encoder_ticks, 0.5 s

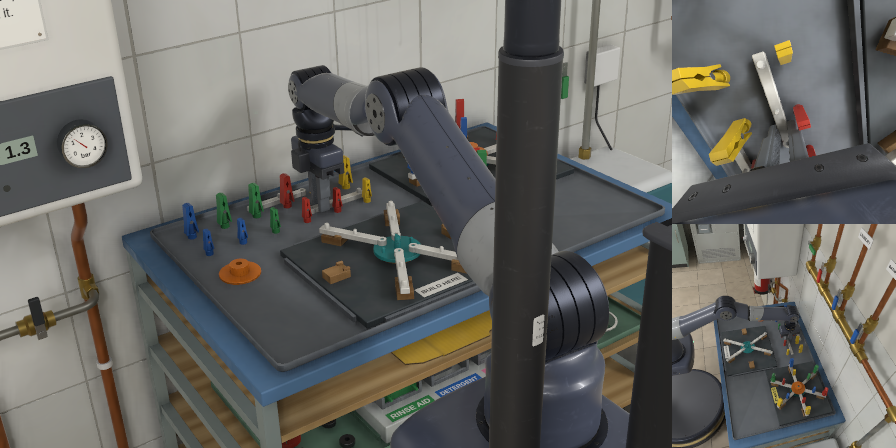R joints 5 71 26 0 83 -96, 724 -59 20, 0 0 -100, -100 -1 0, 14. Torso joints 491. Base. Camera -599 648 772, 77 -43 -47, -51 -86 -6
2107,2855,2342,2050,2993,957,14,491,0,0,2048

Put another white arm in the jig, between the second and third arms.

2108,2845,2326,2051,3018,957,0,491,0,0,2048
